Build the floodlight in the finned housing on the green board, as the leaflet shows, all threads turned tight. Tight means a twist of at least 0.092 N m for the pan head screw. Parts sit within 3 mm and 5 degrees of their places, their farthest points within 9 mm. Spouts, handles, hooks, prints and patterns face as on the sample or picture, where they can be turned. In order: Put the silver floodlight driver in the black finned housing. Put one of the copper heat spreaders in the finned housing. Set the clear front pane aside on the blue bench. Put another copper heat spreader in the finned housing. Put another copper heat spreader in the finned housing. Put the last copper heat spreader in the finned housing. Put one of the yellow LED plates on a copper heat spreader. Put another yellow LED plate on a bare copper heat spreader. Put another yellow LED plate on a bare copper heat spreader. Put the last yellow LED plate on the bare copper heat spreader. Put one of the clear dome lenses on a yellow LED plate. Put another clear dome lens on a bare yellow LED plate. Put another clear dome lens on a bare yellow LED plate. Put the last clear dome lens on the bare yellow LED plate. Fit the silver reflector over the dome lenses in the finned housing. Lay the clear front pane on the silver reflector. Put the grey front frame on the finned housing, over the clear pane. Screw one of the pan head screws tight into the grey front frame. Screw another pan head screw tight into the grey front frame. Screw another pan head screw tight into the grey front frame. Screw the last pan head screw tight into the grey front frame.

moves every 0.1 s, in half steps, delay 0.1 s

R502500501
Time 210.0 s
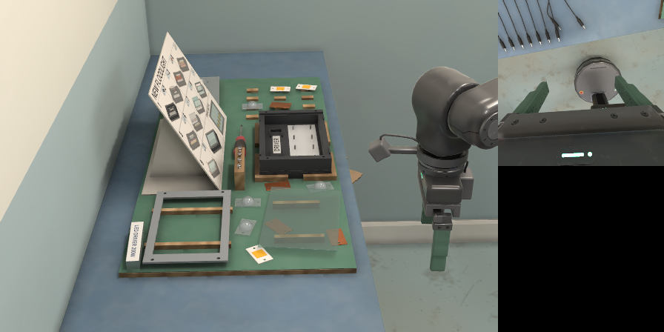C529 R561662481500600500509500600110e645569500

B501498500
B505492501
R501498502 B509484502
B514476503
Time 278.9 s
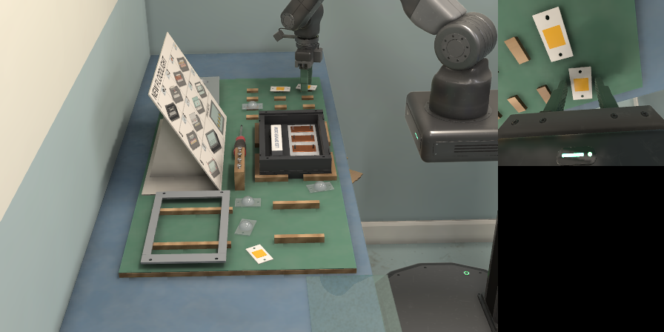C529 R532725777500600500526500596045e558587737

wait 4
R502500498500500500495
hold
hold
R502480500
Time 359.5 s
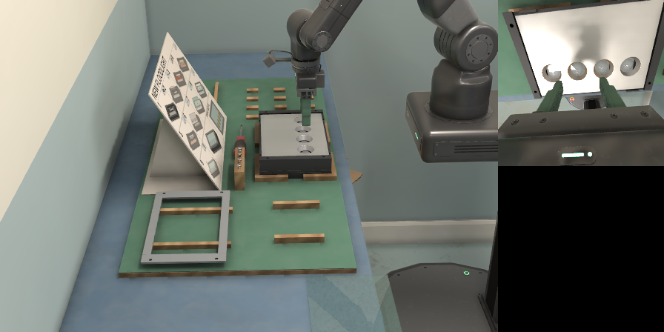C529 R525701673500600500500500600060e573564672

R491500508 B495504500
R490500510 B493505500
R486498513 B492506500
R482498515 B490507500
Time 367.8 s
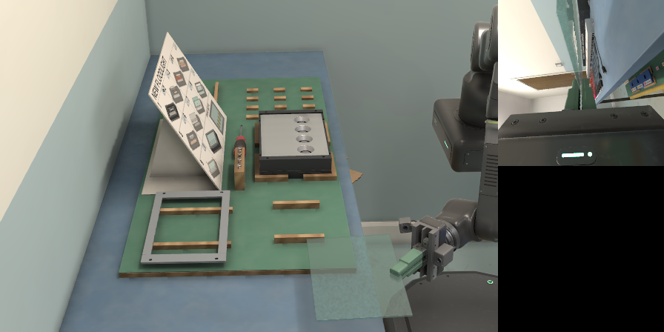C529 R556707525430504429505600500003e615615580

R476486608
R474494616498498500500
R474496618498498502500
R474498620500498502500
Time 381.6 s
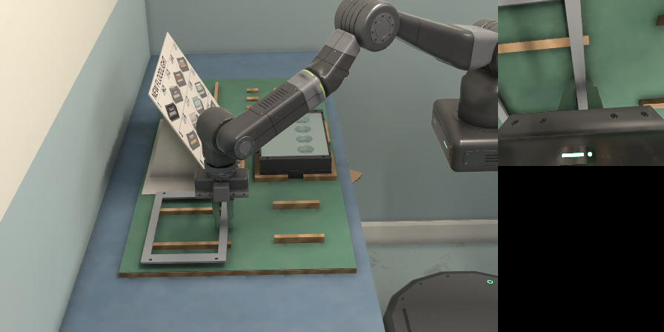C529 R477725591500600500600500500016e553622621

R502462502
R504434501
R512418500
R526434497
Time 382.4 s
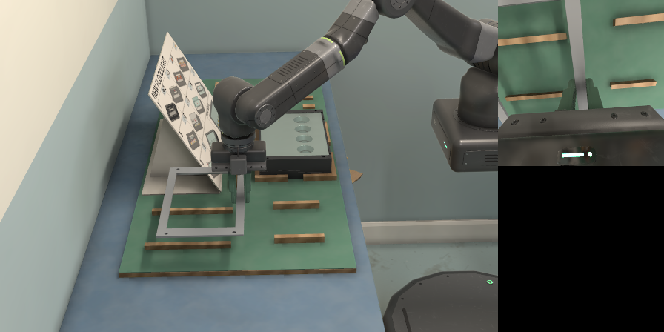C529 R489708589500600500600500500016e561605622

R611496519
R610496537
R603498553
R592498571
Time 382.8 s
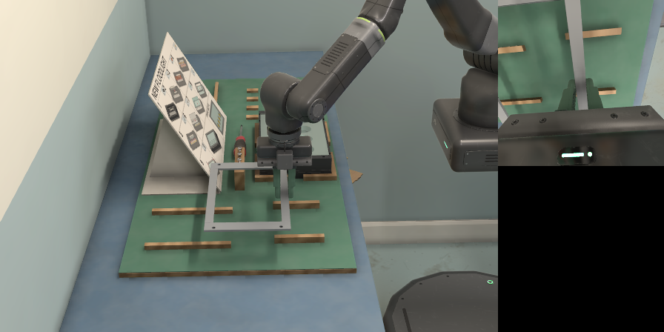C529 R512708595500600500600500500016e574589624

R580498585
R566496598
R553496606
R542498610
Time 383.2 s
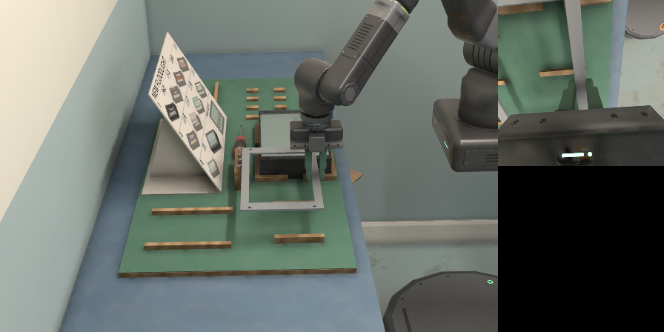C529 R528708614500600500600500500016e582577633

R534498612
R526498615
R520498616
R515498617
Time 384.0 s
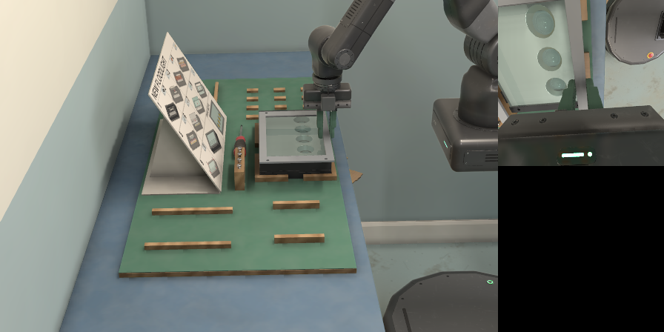C529 R537708664500600500600500500016e582568658

R500502567
R500506545
R499510527
R500508512500498502500
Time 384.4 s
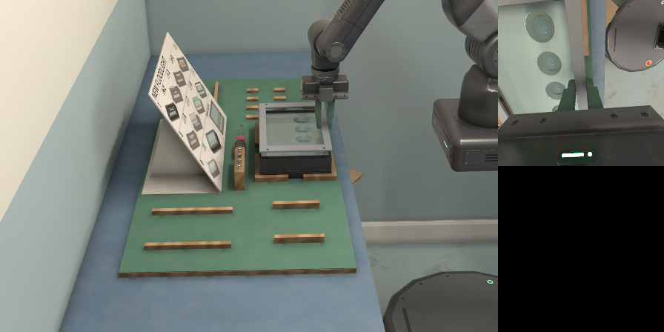C529 R537709677500600500600500500016e579568667

hold
hold
hold
hold
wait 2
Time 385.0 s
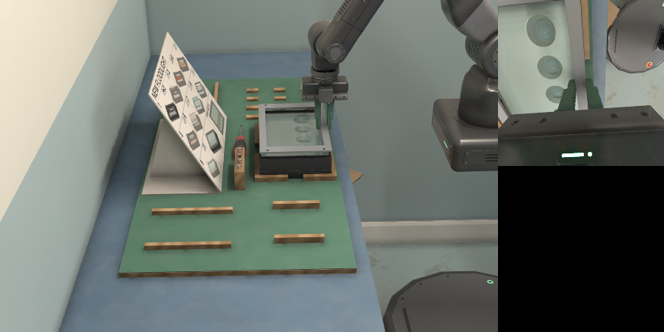C529 R537710678500600500600500501016e578569667

R500498498
hold
R502498500
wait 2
R502502500
R502506500500502502500
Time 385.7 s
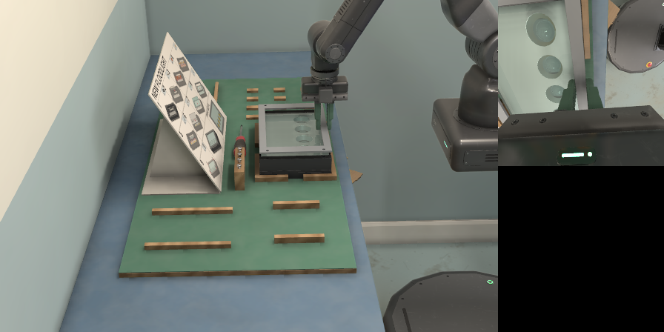C529 R537710678500600500600500501016e578569667

R502508502
R502508502
R502506500
R502504500
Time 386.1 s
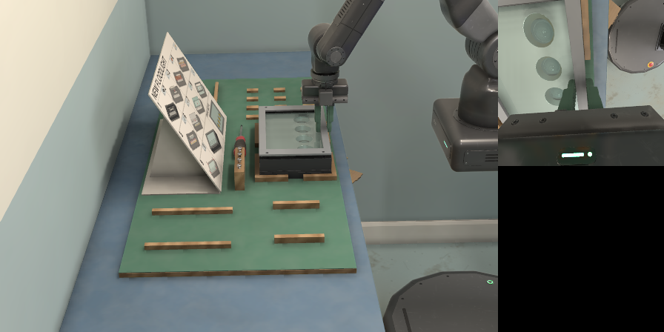C529 R537712678500600500600500500016e576570667

R502502500
hold
hold
R502500502500500500510
R502500502500500500509
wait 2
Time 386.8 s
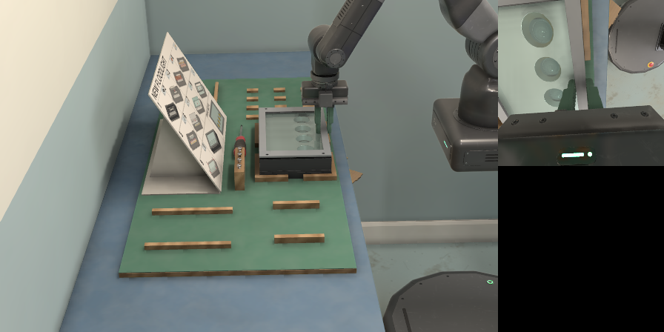C529 R537713678500600500600500500016e576571667

hold
hold
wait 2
R500482498500496500500
R495466495500488500500
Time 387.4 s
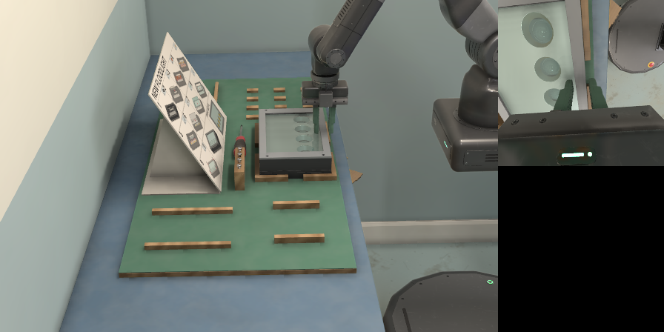C529 R537713678500600500600500500025e576571667

R486470488500474500500
R476484480500458500500
R465494472502436500500
R455498463502420500492
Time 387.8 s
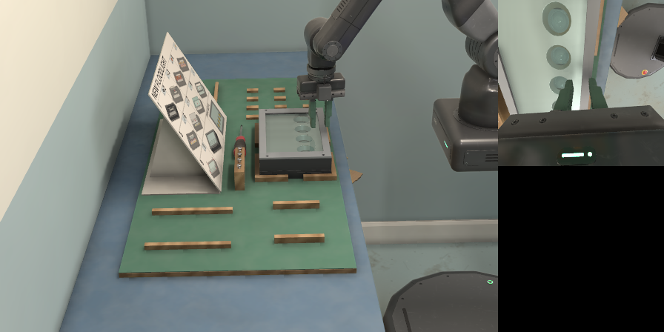C529 R533708675500600500598500520025e579569666

R448500456500406500500
R443498453500396500500
R441498452500390500500
R440498450500390500500
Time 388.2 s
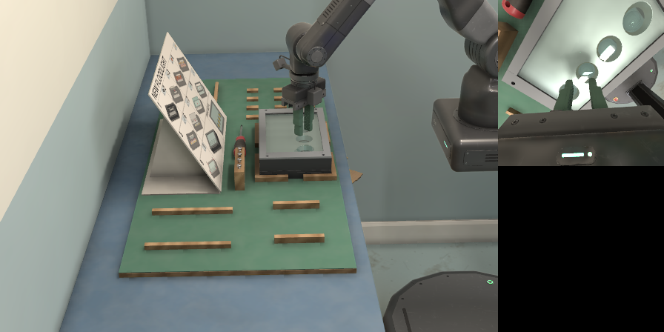C529 R522707666500600501562500578025e574572661

R438500450498392500500
R441500452498390500500
R441498452500390500500
R441498452500390500500
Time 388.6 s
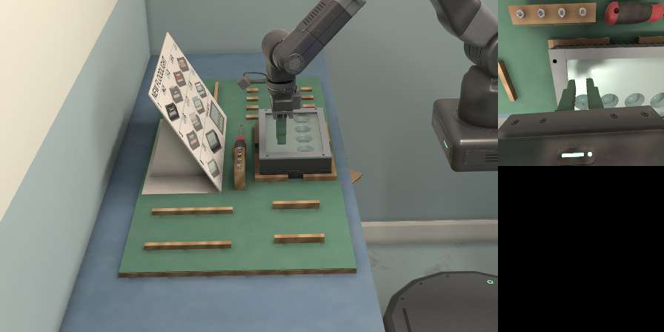C529 R508708655500600500483500599017e568578656

R441498452500390500500
R441498452500392500500
R445498455498402500500
R451500462498412500500
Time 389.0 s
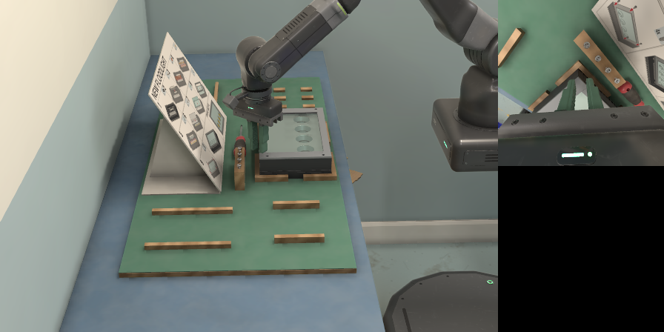C529 R494707644501600500415500553017e562586650

R462498470500430502500
R474498478500448502500
R486498488498468500500
R493500495498484500500
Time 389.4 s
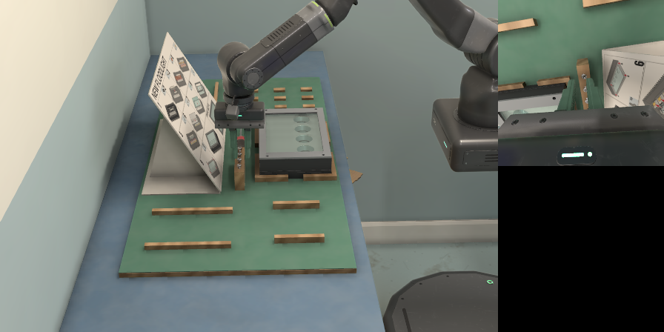C529 R485707637500600500400500501017e558592646

hold
R500498502500498502500
hold
R502498502500500500500
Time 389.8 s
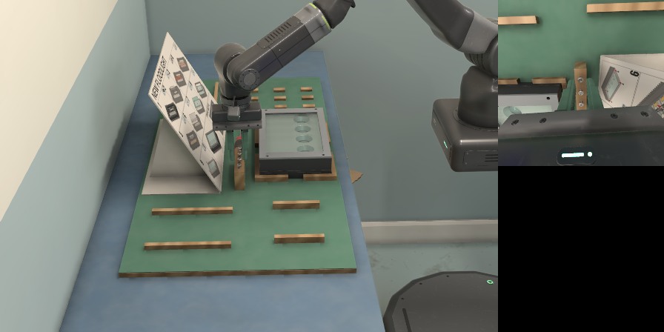C529 R484708636500600500400500493017e558593646

hold
hold
R502506502
R502514502
R502518502
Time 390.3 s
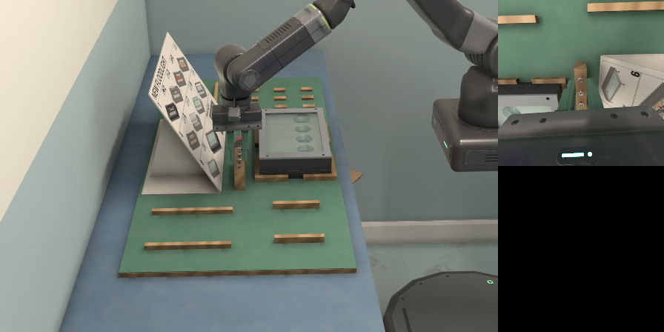C529 R484709636500600500400500493017e557593646

R502518502
R502512502
R502506502
R502502502
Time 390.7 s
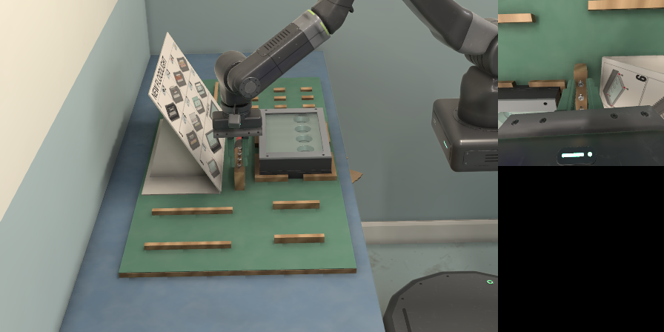C529 R484712636500600500400500493017e556595645

hold
R502498502500502500483
hold
hold
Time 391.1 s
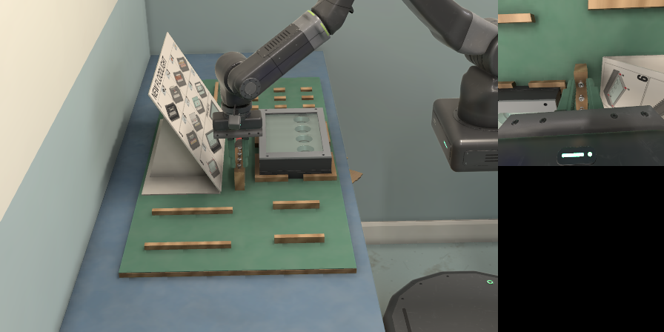C529 R484713636500600500400500494017e556596645

hold
hold
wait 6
R503498504
hold
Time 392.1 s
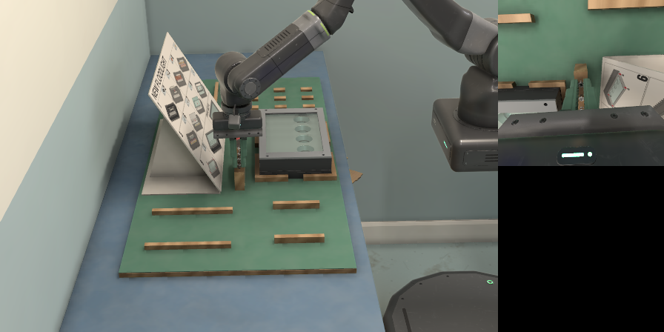C529 R484713636500600500400500494008e556596645

hold
hold
R502484502
R505472503500496500500
R509476506500480500500
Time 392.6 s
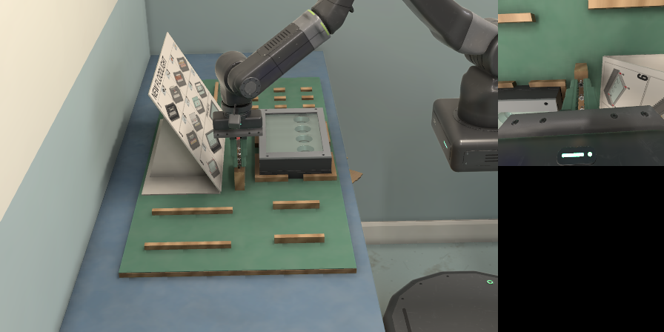C529 R484712636500600500400500494008e556595646

R516488509500460500500
R523490514500434500500
R531490517500414500500
R536492520500406500500
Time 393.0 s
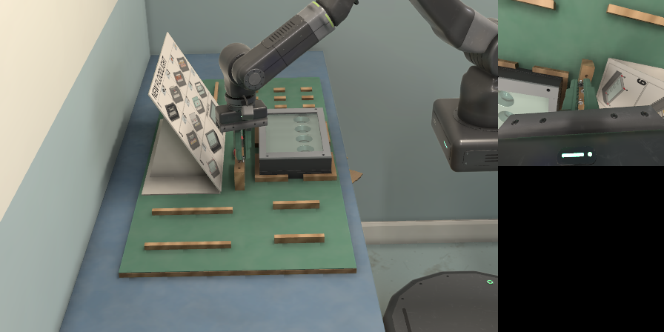C529 R487708638500600500407500464008e559591647

R536490522500404500500
R536492522500402500500
R536492520500402500500
R531492517500412500500
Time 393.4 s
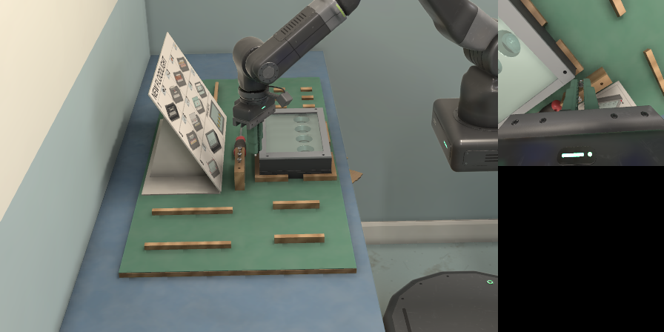C529 R495706642500600500455500411008e563585649

R527494516500428498500
R518502511500452498500
R509508506500474500500
hold
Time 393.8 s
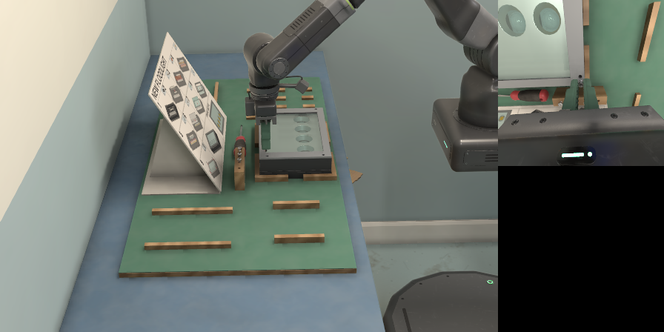C529 R500706645501600500507500400008e566582651

hold
hold
R502504500
R502510500498498500500
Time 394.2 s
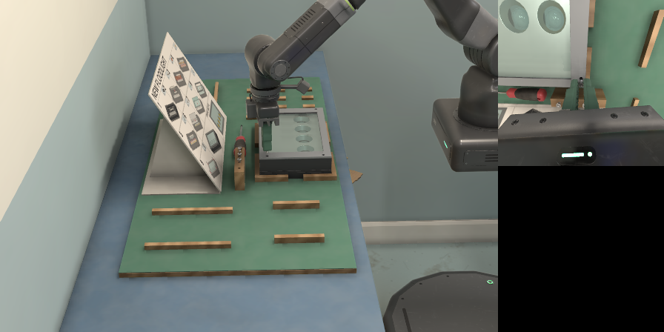C529 R501707646500600500512500401008e566582651

R502510502
R502508502
R502508502
R502508502
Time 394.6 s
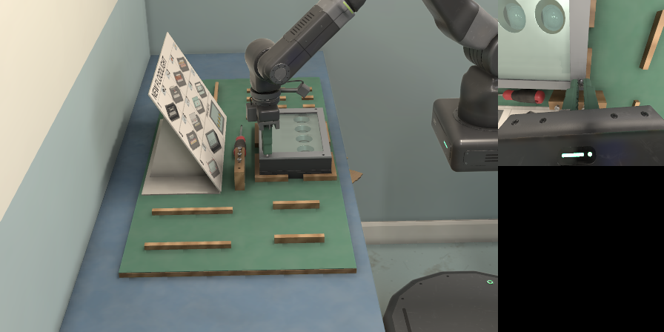C529 R501709646500600500512500401008e565583651

R502504502
hold
hold
R502500500500530500500
R502502500500564500500
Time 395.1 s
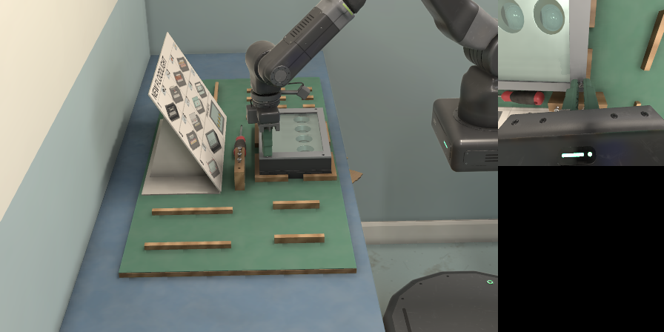C529 R501710646500600500512500401008e564584651

R502500502500590500500
R500500502500606500500
R502500502500614500500
R502500502500616500500
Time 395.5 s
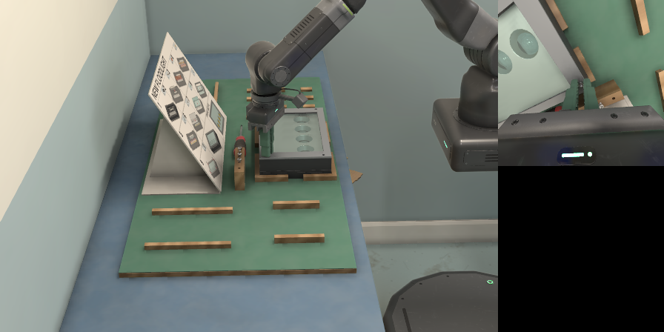C529 R501711646500600500451500413008e564584650

R502500502500616500500
R502500502500618500500
R502500502500618500500
R502500502500616500500
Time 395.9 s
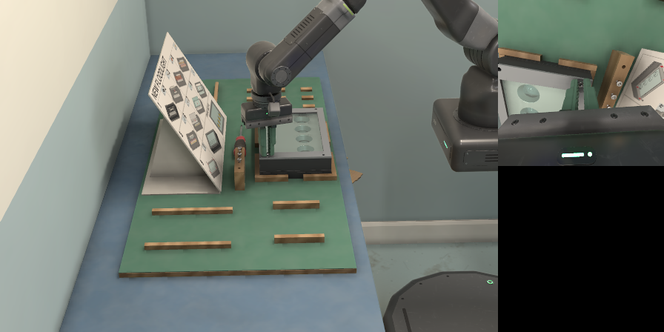C529 R501711646500600499401500484008e564584650

R502500502500616498500
R502500502500616498500
R502500502500616500500
R502500502500616500500
